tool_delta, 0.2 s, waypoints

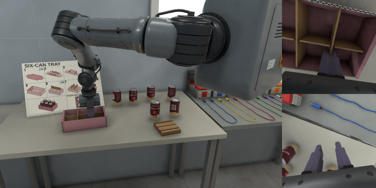R 363 362 1090, -1 100 0, 66 0 -75, 32. L -240 467 857, 0 100 0, 96 0 29, 2. Base. Camera 511, 1 36 93, 100 -2 0

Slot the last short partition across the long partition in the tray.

R500500500 L500500501500500500524 B500500500
